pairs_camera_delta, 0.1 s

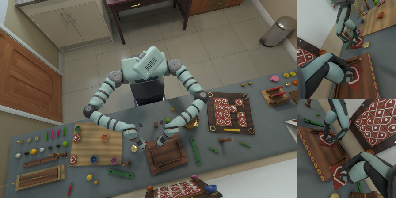R -39 320 989, 6 35 94, 56 76 -32, 6, tips 12 28 105, 20 45 105, 5 48 105. L 84 303 988, 7 35 93, 61 -75 24, 5, tips 12 -29 104, 21 -46 105, 5 -48 105. Base. Camera 1182, -7 -35 -94

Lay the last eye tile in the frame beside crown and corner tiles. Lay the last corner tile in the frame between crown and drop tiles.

R: position x=+0 y=+0 z=+0 grip=-6 thumb thumb_x=+0 thumb_y=+6 thumb_z=-2 index index_x=-1 index_y=-2 index_z=-1 middle middle_x=+0 middle_y=-4 middle_z=-2 | L: position x=+0 y=+0 z=+0 grip=-5 thumb thumb_x=+0 thumb_y=-8 thumb_z=-2 index index_x=-2 index_y=+4 index_z=-2 middle middle_x=+0 middle_y=+4 middle_z=-2 | base forward=+3 left=+63 turn_left=+4.6
